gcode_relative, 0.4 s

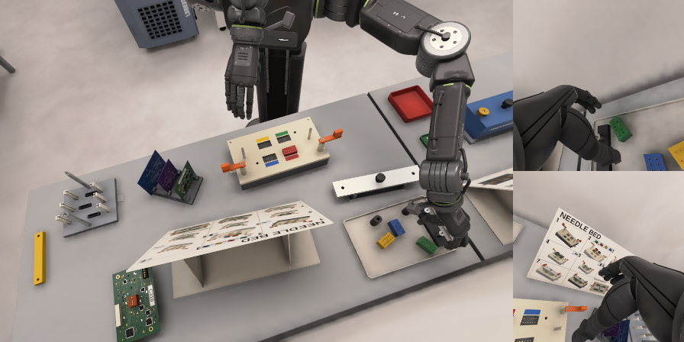R 473 39 343, 0 0 -100, 100 0 0, 81, tips 13 -10 103, 18 89 104, 3 90 105, -11 90 102, -24 88 86. L 622 534 98, 0 -1 -100, -57 -82 1, 66, tips 12 0 104, 20 -78 105, 5 -79 105, -8 -33 55, -18 -33 50. Base. Camera 875 169 794, -44 -16 -89, -22 97 -7

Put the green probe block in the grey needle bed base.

T2 G91 G1 X5.0 Y9.2 Z-20.7 A0.0 B0.0 C0.2 S65.9
